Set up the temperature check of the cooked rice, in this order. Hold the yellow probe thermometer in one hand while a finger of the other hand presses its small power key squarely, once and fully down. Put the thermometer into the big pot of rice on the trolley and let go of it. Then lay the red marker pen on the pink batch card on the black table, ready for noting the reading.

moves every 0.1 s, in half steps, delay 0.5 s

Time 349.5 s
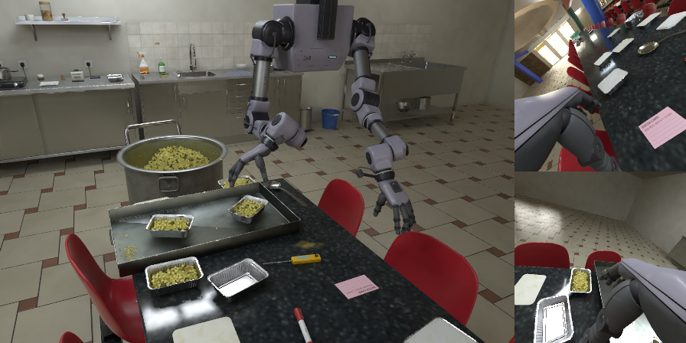C523 R496625523498595468400500507096t515488623i526605624m505606625r484606622l460602603e502599613 L611653510500600500460500591096t515512623i526395624m505394625r484394622l460398603e609575610

hold
Rm500498500
Rm500481499r501490501l500498501
Rm500456485r504458494l505476507
Rm500445462r505437467l511447495
Ri500499500m500459456r503449447l512440467
Rm500483469r501478457l507462454
Rr500496479l501490466
Ri500501500m500499494r500499493l499502485
Rm500500496r500500495l500501494
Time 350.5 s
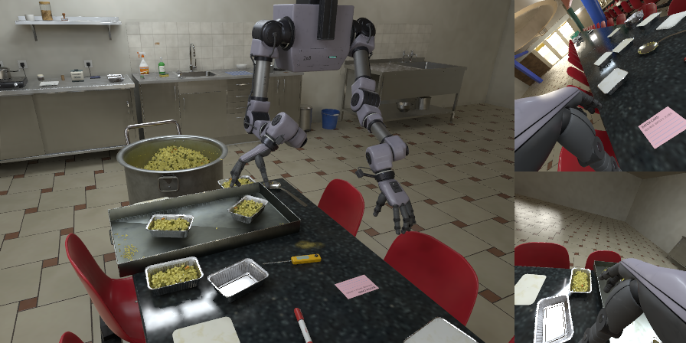C523 R496625523498595468400500507080t515488623i526605624m505561609r488562613l466574610e502599613 L611653510500600500460500591096t515512623i526395624m505394625r484394622l460398603e609575610

Rm500500497r500501497l500500496 Lt507496501i500497499m500499500
Lt537474501i501491496m500491499r500496499
Lt558443487i503475486m500478495r499486495l499495497
Lt550418467i504468477m500461483r497472485l498490493
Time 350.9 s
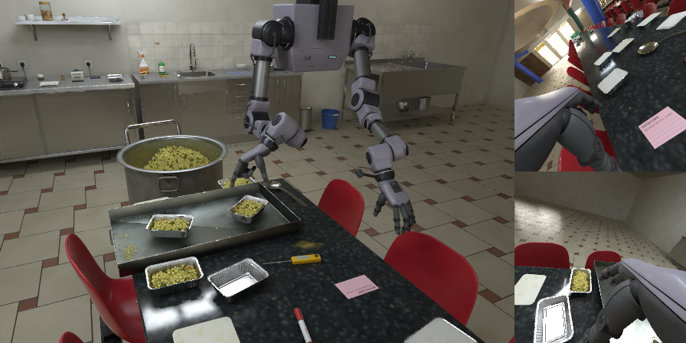C523 R496625523498595468400500507072t515488623i526605624m505544578r489539569l473538563e502599613 L611653510500600500460500591096t515512623i526395624m505394625r484394622l460398603e609575610

Lt510412453i503471476m500465479r497469480l496483486
Lt485439464i502485485l496484484
Lt480470483i501496496m500491491l498493493
Lt489492497i500501501m500499499
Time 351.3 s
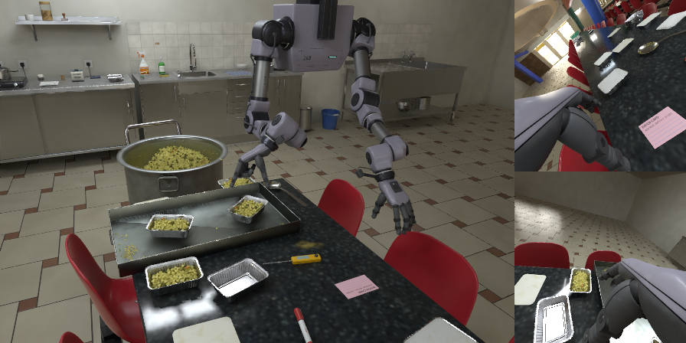C523 R496625523498595468400500507072t515488623i526605625m505544575r489540566l473538559e502599613 L611653510500600500459500591089t553488623i527385620m505383624r483388620l460397603e610575610

Lt496507507i497524519m500520515r501511509l500499499
Lt492521512i494558527m500575520r505552521l505523513
Lt481535511i492580520m500601485r508591498l513563508
Lt469544501i494565504m500580455r507585459l516577477
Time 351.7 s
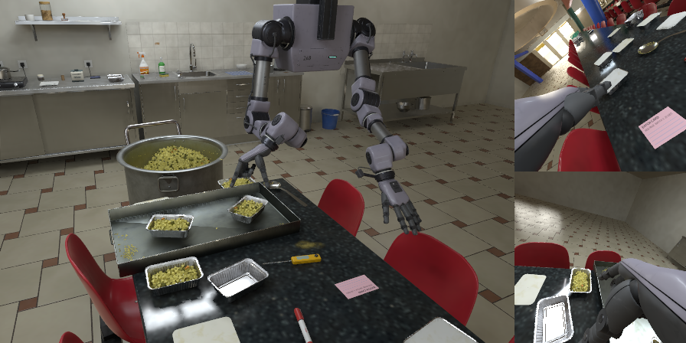C523 R496625523498595468400500507072t515488623i526605625m505544575r489540566l473538559e502599613 L611653510500600500459500591031t563401577i530360602m505348603r480358601l456381589e610575610

Lt470537494m500534454r503547449l510552458
Lt481521494r500512468l503519466
Lt490510497i500504499m500501494
Lt496503497i500504499r500500495l500500495
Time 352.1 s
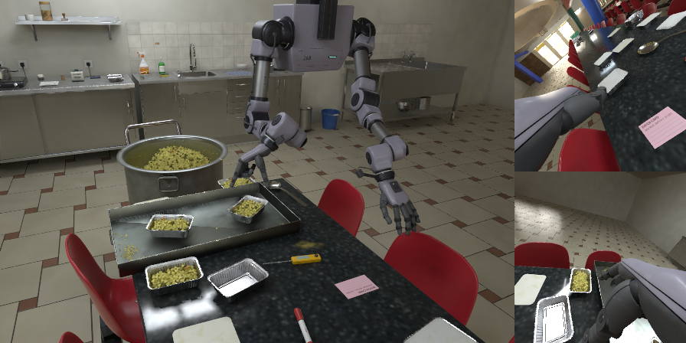C523 R496625523498595468400500507072t515488623i526605625m505544575r489540566l473538559e502599613 L611653510500600500459500591000t552418587i524417629m505423621r486413620l463410604e610575610

R503498497501496498500t500503501i500496501 L513498498495498496500i500502499l500499496
R511496491499488496500t500507501i499493501 L535494494488496492500
R519492485499480491500t500510501i499491501 L561490494481494486500l500500499
R527488481499474489500t500511500i499490500 L578484493474494482500
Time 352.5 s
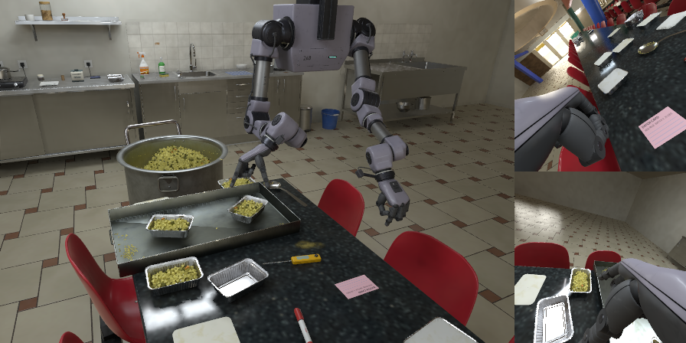C523 R496625523498595468400500507072t515488623i526605625m505544575r489540566l473538559e502599613 L611653510500600500459500591000t523454583i521451625m505456575r489461570l473463563e609575610

R528486477499470489500t500510500i499490500 L583476495471494478500
R530486478497468489500t500510500i499490500 L584472499470496476500
R531488482497468489500i499490500 L582466505470496476500
R530488484497468491500t500506500i500496500 L576462511470498474500
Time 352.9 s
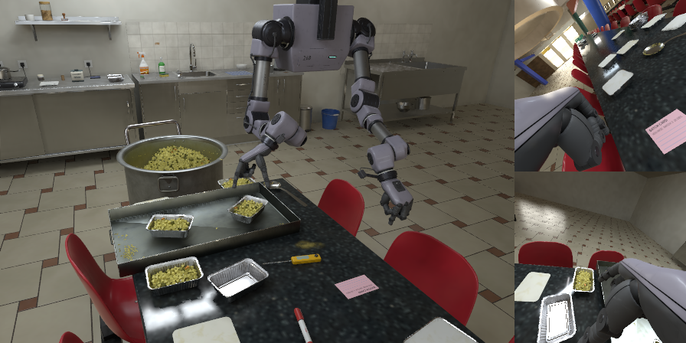C523 R498625521504595468400503498061t515495624i525598626m505544575r489540566l473538559e501599613 L618651509506600492457509590000t521456581i520455624m505457575r489460566l473462560e610578613

R530488484496468492500t500505500i500496500 L573456514470500474500
R531488487496468492500 L567452519473502473500
R532490491498468493500t500504500i500494499m500500499r500500499 L560450523473504473500
R530490492498466493500t501519498i499480497m500500497r500500497l500500498 L554446527474506471500
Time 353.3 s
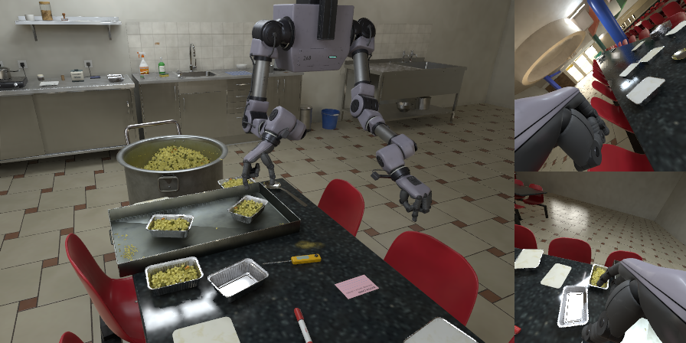C523 R505622516518593469404511476042t515507624i524585626m505544575r489540566l473538559e500598613 L636645507522593472458535584000t521456581i520455624m505457575r489460566l473462560e613584621

R529492494495466494500t500501500i500501500m500499500r500501500l500500501 L547444531475508471500
R530494497495468494500m500500501r500500501l500500501 L538440533475510471500
R532496499495468494500i501511501 L530438537478510470500
R532494499495466496500 L523436541480512469500
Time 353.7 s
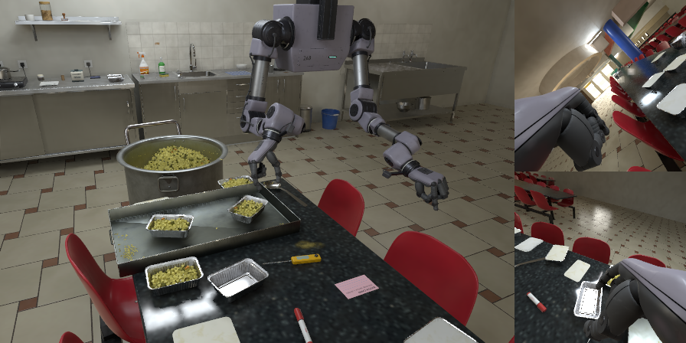C523 R512619514530591473413515454035t515512624i523580626m505544574r489540566l473538559e498598613 L651635510538580453468559575000t521456581i520455624m505457575r489460566l473462560e615590631

R529496501495466496500 L514438542482514469500
R528500505495468496500t500499500 L507438544482516469500
R527502506495468496500 L498436546482518469500
R529504509493468496500 L490438547486520471500e500510554
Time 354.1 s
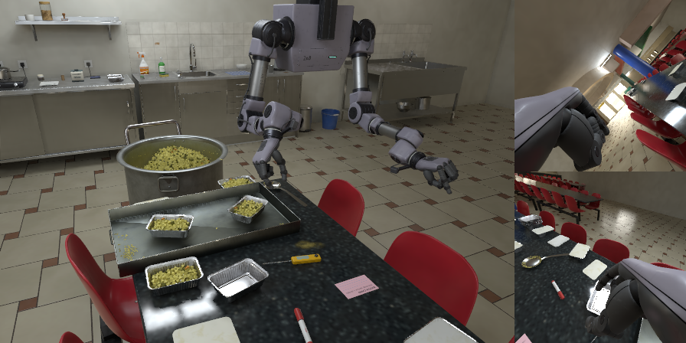C523 R519618513540589479427517434033t515514624i523580626m505544574r489540566l473538560e495598614 L660621516549561438487576564000t521456581i520455624m505457575r489460566l473462560e616595641

R526508510493468496500 L483442547488520471500e496508553
R523510513494466498500 L476442551491522470500
R524514516494466498500 L469448551492522470500
R524516518492468498500 L465448552494524471500
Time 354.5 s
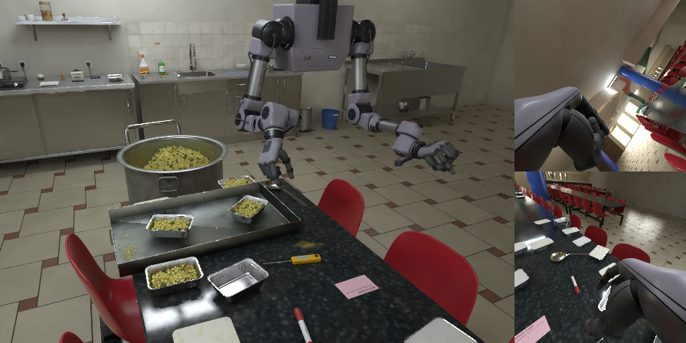C523 R525618514546588486446515417035t515512624i524580626m505544574r489540566l473538560e492597616 L662608525552541425512583554000t521456581i520455624m505457575r489460566l473462560e618598653

R520522523493468496500 L461454553496524472500
R517526526495468496500 L456458555497524470500
R513528527494470498500 L452464554499524470500
R509530524494474498500 L449466555501526471500
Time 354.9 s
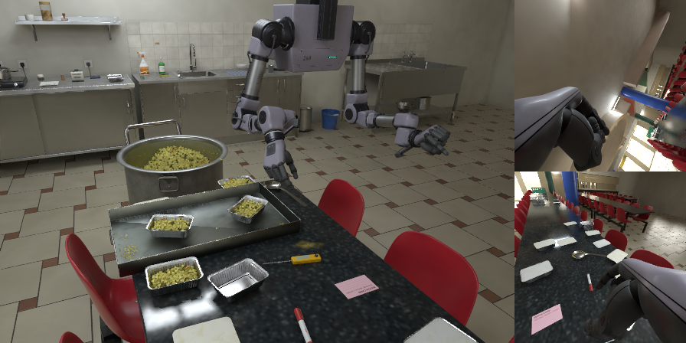C523 R531620517550587494468512406035t515512624i524580626m505544574r489540566l473538560e488597618 L657595536547525415538581544000t521456581i520455624m505457575r489460566l473462560e618600665

R505528523496480499500 L455472549501522475500
R503522518497484497500 L462478542502518480500
R501514511 L475486528502512486500
R499506504500496500500 L488494511
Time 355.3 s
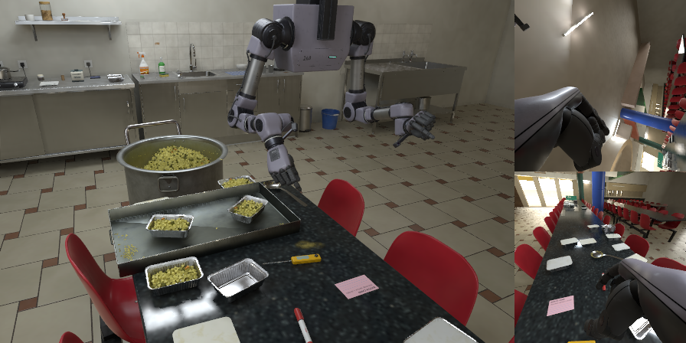C523 R535625522552586502491508401035t515512624i524580626m505544574r489540566l473538560e484596622 L647586547535514407562571534000t521456581i520455624m505457575r489460566l473462560e620600677

L498498499500502500500
hold
hold
R500502500 L500504500
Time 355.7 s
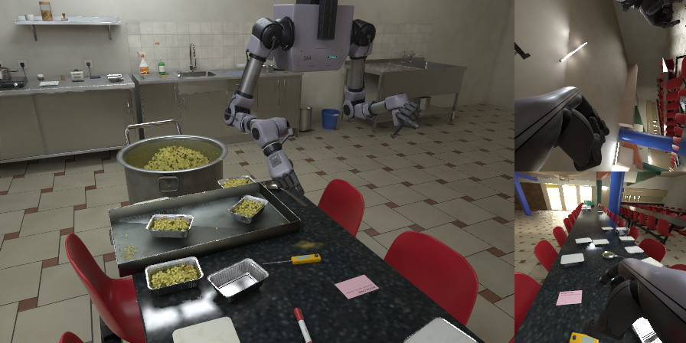C523 R536630526552585506502505400035t515512624i524580626m505544574r489540566l473538560e481595624 L639581556525511404576560526000t521456581i520455624m505457575r489460566l473462560e621598685

R500510500e501510503 L500512500e504510501
R500522500e501522503 L500522500e502522501
R500532500e499534502 L500532500e502534501
R500540500e501540503 L500542500e502540501
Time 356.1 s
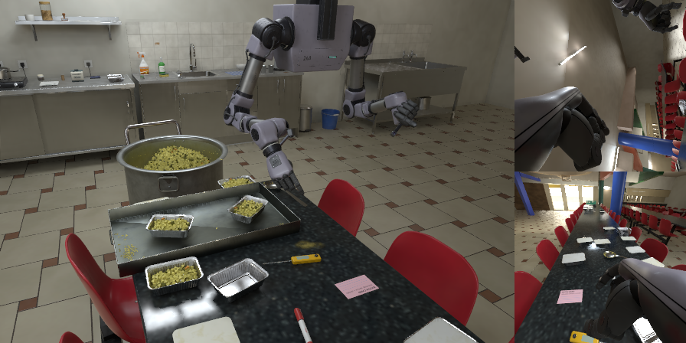C523 R536630526552585506503506400035t515512624i524580626m505544574r489540566l473538560e481594624 L639581556524511404576560526000t521456581i520455624m505457575r489460566l473462560e621598685

R500550500e503544503 L500550500e504542501
R500552500e503544503 L500552500e503542503
R500548500e501544503 L500546500e502542501
R500542500e499542502 L500542500e502542501
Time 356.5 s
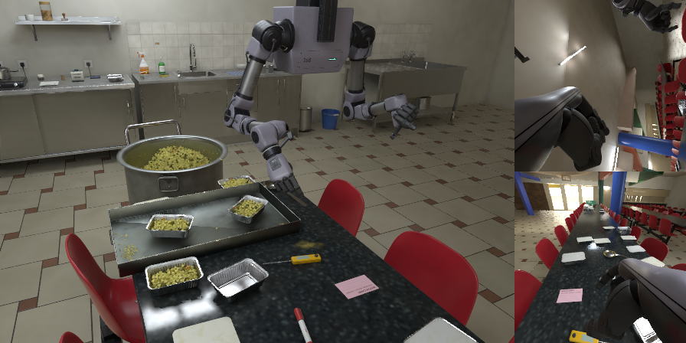C523 R536634526552585506503505400035t515512624i524580626m505544574r489540566l473538560e481598624 L639585556524511404576560526000t521456581i520455624m505457575r489460566l473462560e621602685

R500542500e499544502 L500542500e502542501
R500542500e501542503 L500544500e502542501
R500540500e499542502 L500540500e500542500
R500542500e499542502 L500540500e500542500
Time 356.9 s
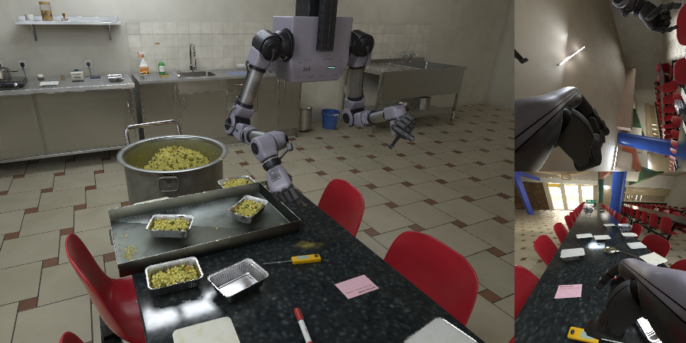C523 R536644526552585506503505400035t515512624i524580626m505544574r489540566l473538560e481608625 L639596556524511404576560526000t521456581i520455624m505457575r489460566l473462560e622611685

R500540500e499542502 L500538500e500542500
R500542500e499542502 L500542500e502542501
R500542500e499542502 L500544500e502542501
R500540500e499542502 L500542500e500542500
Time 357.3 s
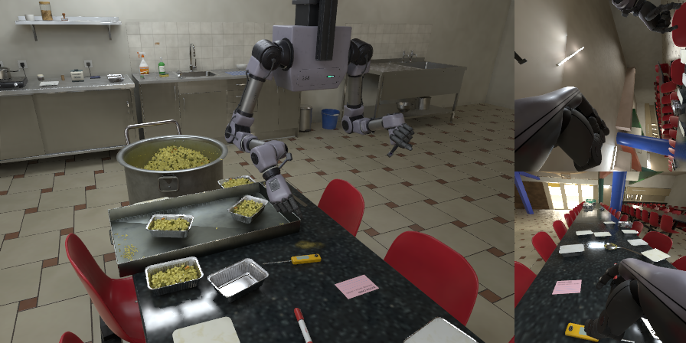C523 R536654526552585506503505400035t515512624i524580626m505544574r489540566l473538560e482617625 L639605556524511404576560526000t521456581i520455624m505457575r489460566l473462560e622620685

R500538500e499540502 L500538500e500540500
R500542500e499542502 L500540500e500542500
R500544500e499542502 L500542500e502542501
R500540500e500542500 L500540500e500542500
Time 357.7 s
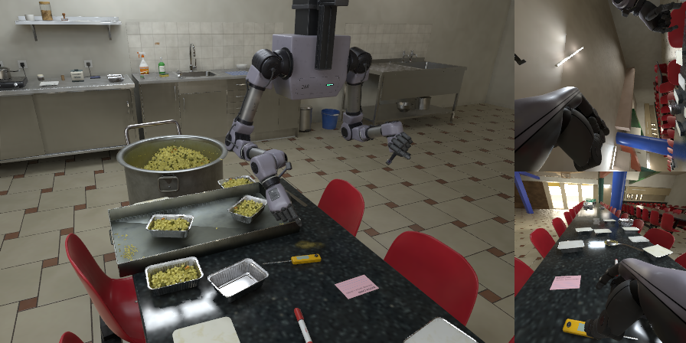C523 R536663526552585506503505400035t515512624i524580626m505544574r489540566l473538560e482626625 L639614556524511404576560526000t521456581i520455624m505457575r489460566l473462560e622629685

R500538500e500540500 L500540500e500542500
R500540500e500542500 L500540500e500542500
R500538500e499542502 L500538500e500542500
R500534500e496542499 L500534500e499542497
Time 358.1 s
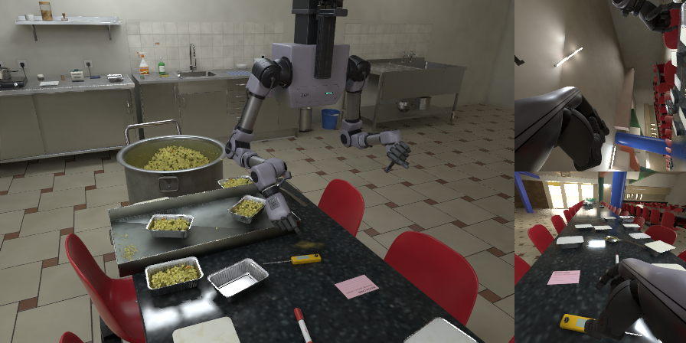C523 R536671526552585506503506400035t515512624i524580626m505544574r489540566l473538560e481634625 L639623556524511404576560526000t521456581i520455624m505457575r489460566l473462560e622638685

R500524500e496534499 L500524500e499536497
R500512500e498518499 L500512500e499518497
hold
hold
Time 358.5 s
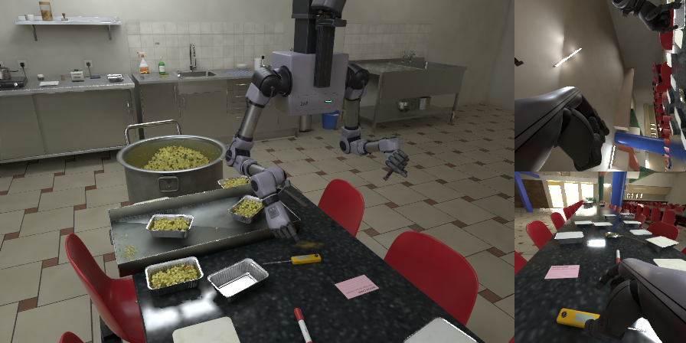C523 R536680526552585506503505400035t515512624i524580626m505544574r489540566l473538560e481643625 L639631556524511404576560526000t521456581i520455624m505457575r489460566l473462560e622647685

hold
R503504499
R515516500
R531532501
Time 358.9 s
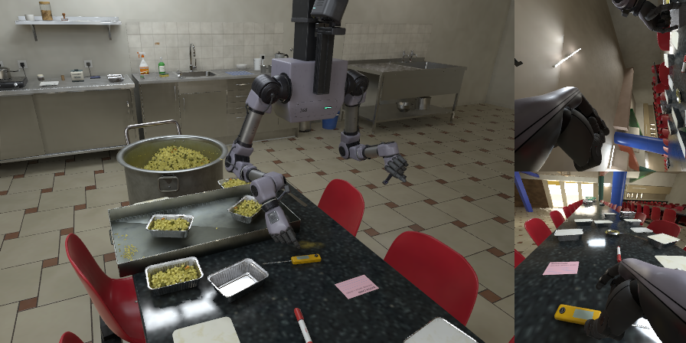C523 R536683526552585506503506400035t515512624i524580626m505544574r489540566l473538560e481648624 L639634556524511404576560526000t521456581i520455624m505457575r489460566l473462560e621651685

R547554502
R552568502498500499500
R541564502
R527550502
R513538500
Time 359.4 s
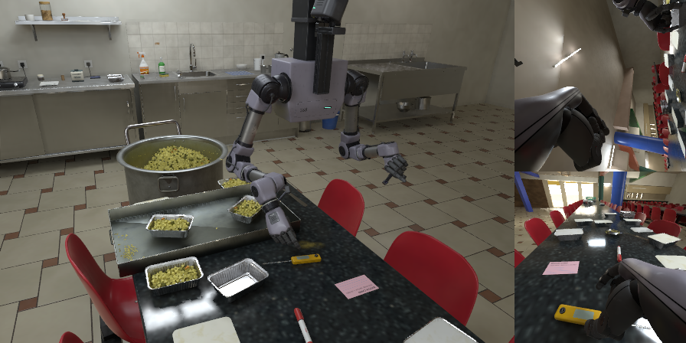C523 R538685526552585506503506400035t515512624i524580626m505544574r489540566l473538560e486649625 L639634556524511404576560526000t521456581i520455624m505457575r489460566l473462560e621651685

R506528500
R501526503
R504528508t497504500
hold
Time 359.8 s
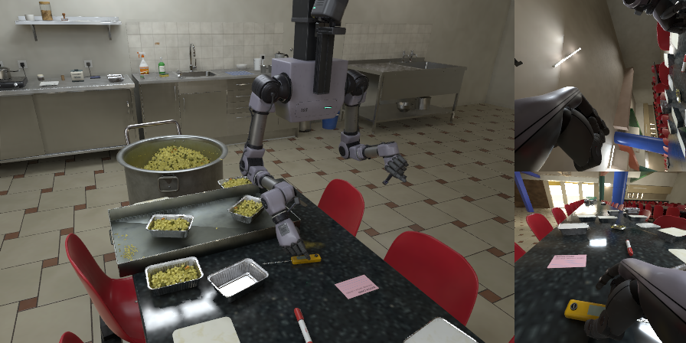C523 R548698527553585506503505400035t515512624i524580626m505544574r489540566l473538560e499652627 L639634556524511404576560526000t521456581i520455624m505457575r489460566l473462560e621651685

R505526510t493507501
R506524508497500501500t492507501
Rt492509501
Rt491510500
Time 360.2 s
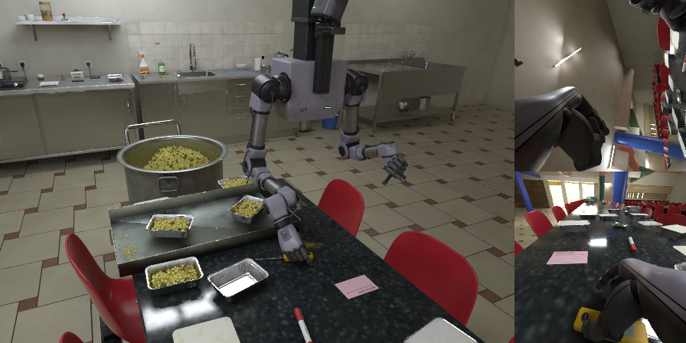C523 R548701525553585506504505400039t519508624i524580626m505544574r489540566l473538560e500652626 L638634556524511404576560526000t521456581i520455624m505457575r489460566l473462560e621651685

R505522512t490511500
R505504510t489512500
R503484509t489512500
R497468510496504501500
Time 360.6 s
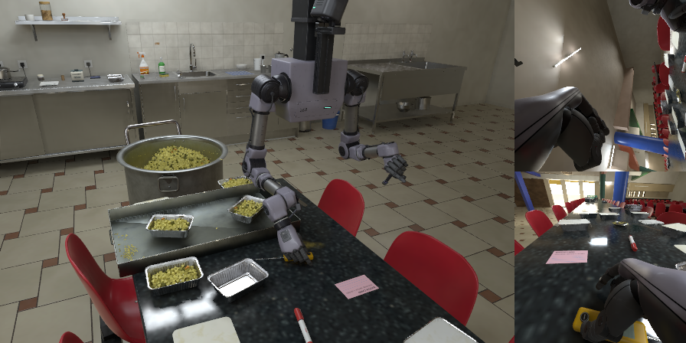C523 R548701525553585508505506400040t519507624i524580626m505544574r489540566l473538560e500652625 L638634556524511404576560526000t521456581i520455624m505457575r489460566l473462560e621651685

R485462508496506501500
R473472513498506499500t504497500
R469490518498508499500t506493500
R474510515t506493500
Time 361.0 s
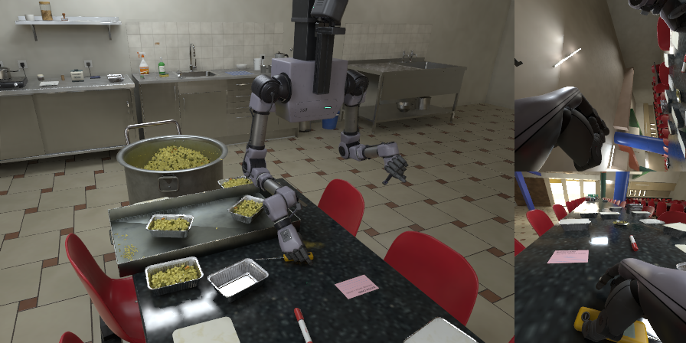C523 R549700526552585508504507400035t514512625i524580626m505544574r489540566l473538560e500652626 L639634556524511404576560526000t521456581i520455624m505457575r489460566l473462560e621651685

R484524510500504500500
R492532504500502500500
R497532501
R499532502
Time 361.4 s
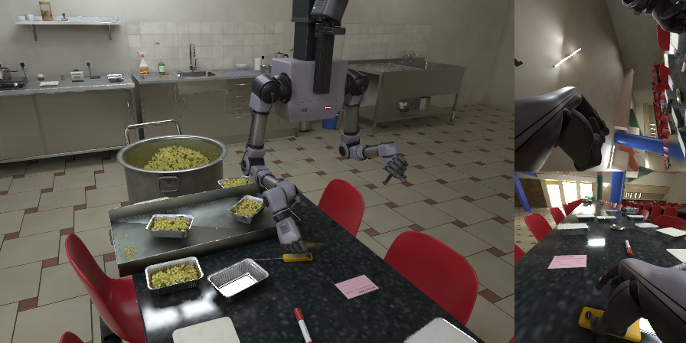C523 R545694528553585505500505400029t510518624i524580626m505544574r489540566l473538560e496652630 L639634556524511404576560526000t521456581i520455624m505457575r489460566l473462560e621651685

R500524500
R501518498
R501512498
R500506500
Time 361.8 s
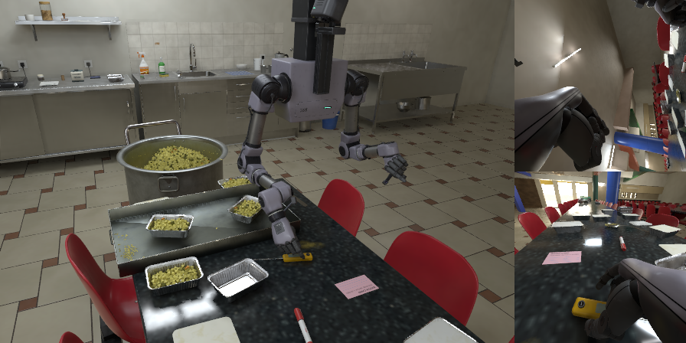C523 R542699530553585503498505400035t515512624i524580626m505544574r489540566l473538560e494651632 L639634556524511404576560526000t521456581i520455624m505457575r489460566l473462560e621651685

hold
hold
hold
hold
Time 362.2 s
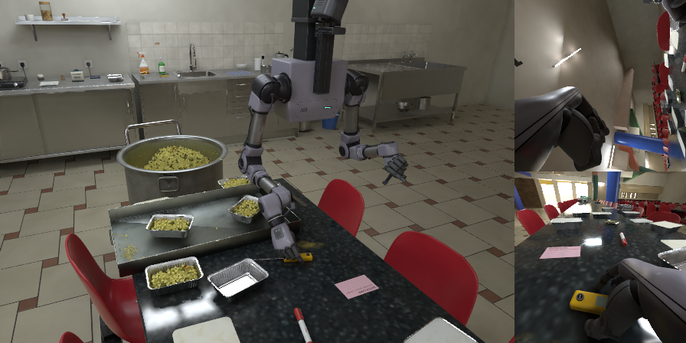C523 R542703530553585503498505400035t515512624i524580626m505544574r489540566l473538560e495651631 L639634556524511404576560526000t521456581i520455624m505457575r489460566l473462560e621651685

Rt500504500i500497500
Rt500506500i500495500
hold
Ri500495500
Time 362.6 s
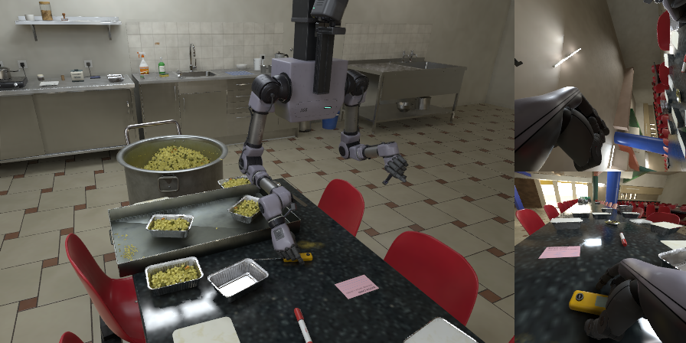C523 R542703530552585502498504400035t515512624i524580626m505544574r489540566l473538560e496651632 L639634556524511404576560526000t521456581i520455624m505457575r489460566l473462560e621651685

Rt499504500i499495500
Ri499495500
Rt499504500i499495500
Rt499505500i499495500
Ri499495500
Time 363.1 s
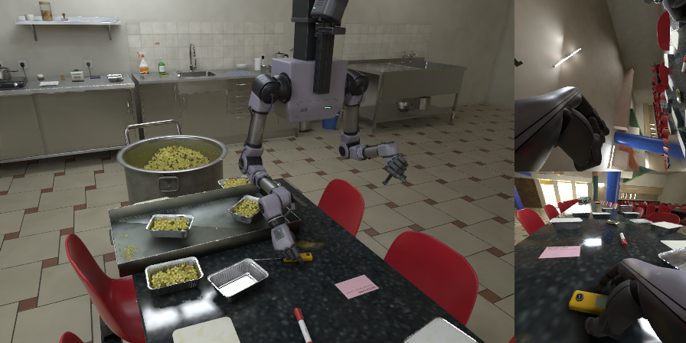C523 R542703530552585503498504400029t516516624i523576626m505544574r489540566l473538560e496651632 L639634556524511404576560526000t521456581i520455624m505457575r489460566l473462560e621651685

Rt499506500i499495500 L500500500
Rt499506500i500499500
Rt499507500i500501500
Rt499508499
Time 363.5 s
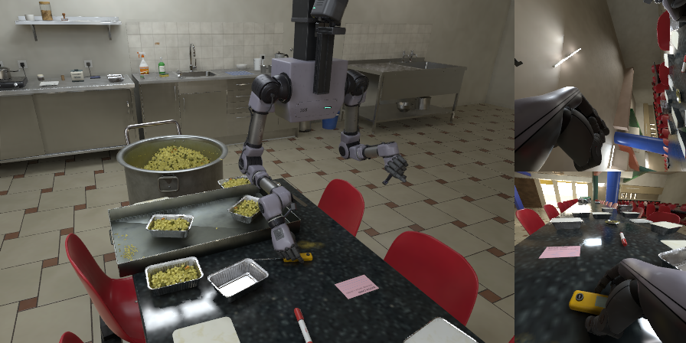C523 R542703530552585503498505400025t516517625i522570626m505544574r489540566l473538560e495651631 L639634556524511404576560526000t521456581i520455624m505457575r489460566l473462560e621651685

Rt499509499
Rt499509499
Rt499507499i499495499
Rt500517496i499485496m500500497r500500498l500500498
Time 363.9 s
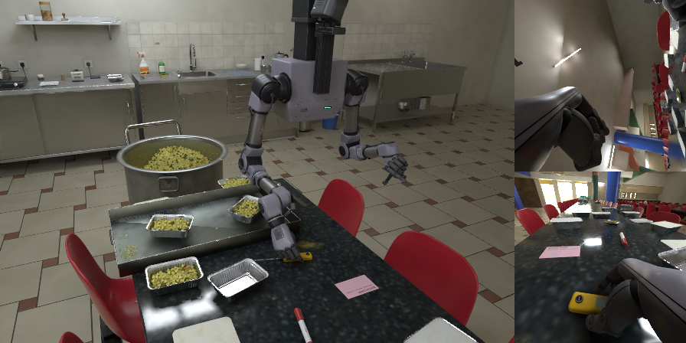C523 R542703530553585503498505400021t516519625i522566626m505544574r489540566l473538560e495651631 L639634556524511404576560526000t521456581i520455624m505457575r489460566l473462560e621651685

Rt501529491i498475490r500500497
Rt502536486i497469485m500500497l500500497
Rm500500497r500500497
Rt503536486m500500497r500500497l500500498
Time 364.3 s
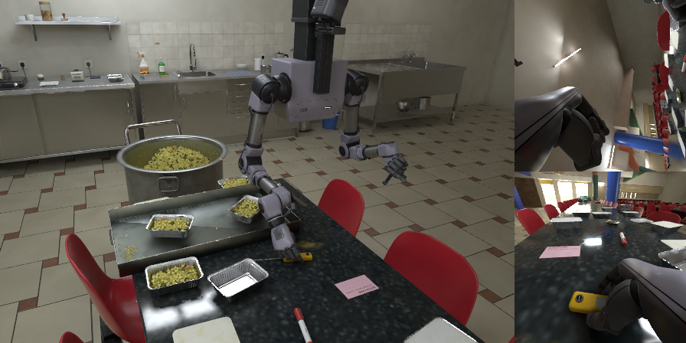C523 R542703530552585503498505400018t516522625i522567626m505544574r489540566l473538560e495651631 L639634556524511404576560526000t521456581i520455624m505457575r489460566l473462560e621651685

Rm500500497l500500498
Rm500500497r500500497l500500498
hold
Rm500500497r500500497l500501498
R500500500 L502504492
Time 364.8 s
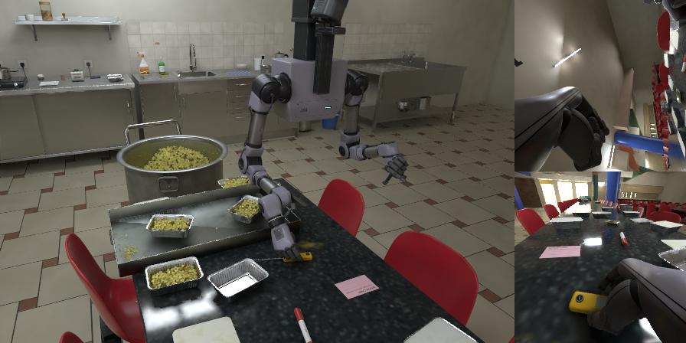C523 R542703530552585503498505400015t516524625i522564625m505544569r489540562l473538556e495651631 L639634556524511404576560526000t521456581i520455624m505457575r489460566l473462560e621651685

R501486496m500500497r500501497l500501498 L505512478504504501500
R505466489498500499500 L511520459506506502500
R513444479494498498500t507531489i498472487m500501498r500501498l500501498 L514526442510508501500
R526432464490496497500t508523493i498479492r500501498 L515528431512508502500
R537430449486494498500 L514526429511510504500
R549436438480492498500t508527492i498476490r500501499l500501499 L512526428513510504500
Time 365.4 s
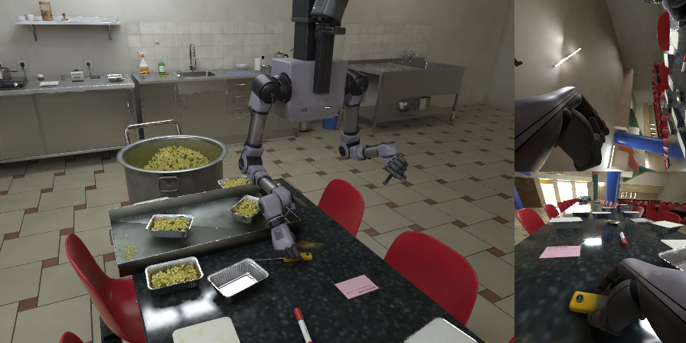C523 R542703530552585503497505400014t514525624i522564625m505544565r488541559l473539553e495651631 L639635555524511404576560526000t521456581i520455624m505457575r489460566l473462560e622652683

R557444432478490497500t507530490i498472488 L508522427513512504500
R561452431476490497500t507533488i498470486 L502518427515512505500
R564454428475492499500t507535487i497468485 L499516424515514505500
R568458431475492499500 L494512425517514505500
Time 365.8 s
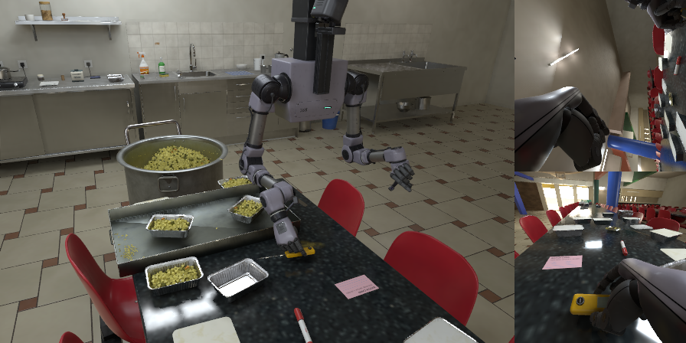C523 R546691524553585500499500400015t513525624i522564625m505545563r488542556l472540551e498652626 L641641543518518403577559525000t521456581i520455624m505457575r489460566l473462560e624652667

R571460434475490499500 L492508426517514505500
R572460439475490500500 L483502428517516505500
R576458438473492500500 L477498426519518506500
R581456442473492500500 L473492427519518506500
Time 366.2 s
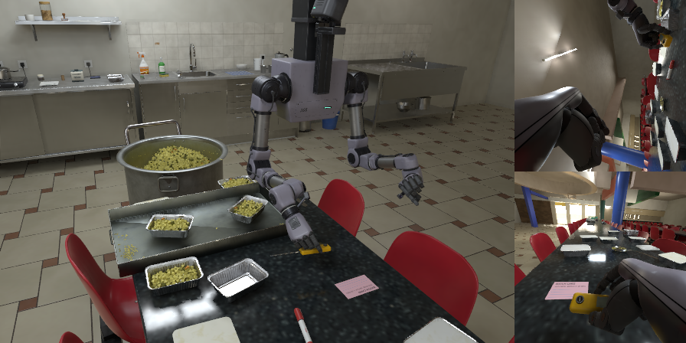C523 R558680509555583489506483402015t514525624i522564625m505545563r488543555l472541550e510652615 L642646527508528404577559524000t521456581i520455624m505457575r489460566l473462560e626649649

R582454446474492502500 L467490431520518504500
R580452452474492502500t509535486 L457486436518520503500
R581450456474492502500 L453484441518520502500
R579452462477494501500 L449484448518518502500
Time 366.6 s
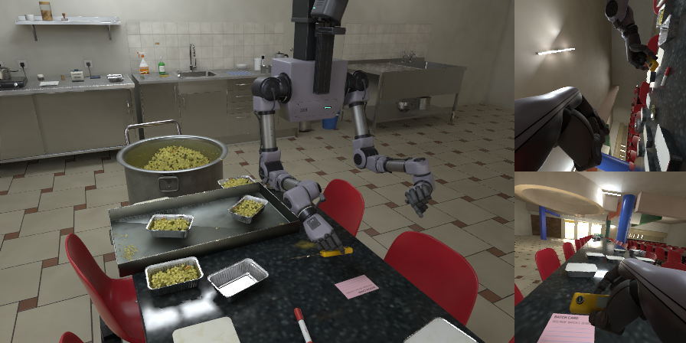C523 R573671495556580478513466407015t513525624i522564625m505545563r488543555l472541550e523650604 L638648511496539408577560522000t521456581i520455624m505457575r489460566l473462560e628642631

R568456471480496502500 L452484458515516500500
R552466481484496503500 L454488467513512500500
R540474485487496502500 L456492474509510499500
R524484491 L465496479506506500500
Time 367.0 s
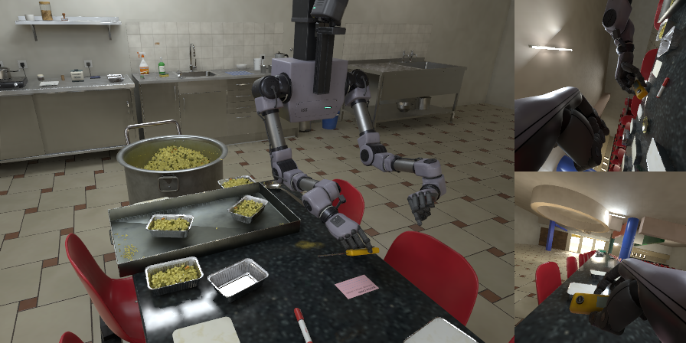C523 R590661483556576467519449416015t514525624i522564625m505545563r488543555l472541550e536644595 L630646497482551416578559519000t521456581i520455624m505457575r489460566l473462560e629629613

R511492497496498499500 L471500485
L482502490503502499500
hold
hold
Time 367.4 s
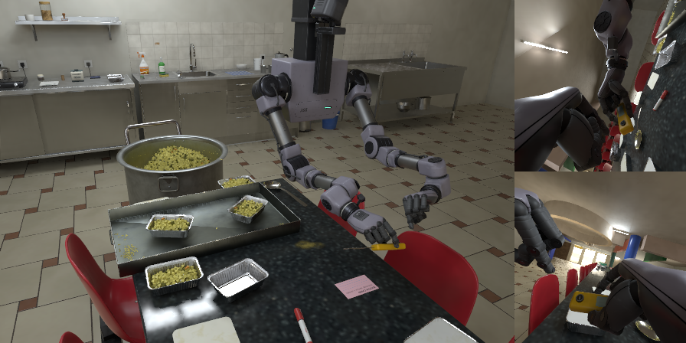C523 R604652477556572459523439424015t516525624i522565626m505545563r488543555l472541550e544638590 L619643489474559424580557517000t521456581i520455624m505457575r489460566l473462560e627618602

hold
hold
R501500511 L500504506498498499500
R502500520 L503508511
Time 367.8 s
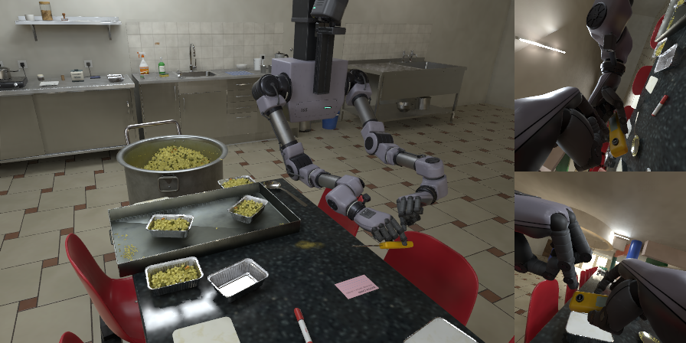C523 R606651476556571458524437426015t516525624i522565626m505545563r488543555l472541550e545638589 L614643486472561426581557516000t521456581i520455624m505457575r489460566l473462560e626614599

R504502528 L502512515
R502500526t506534487i497467484 L502512513501498498500
R503498518 L501510509
R501500509 L501510504
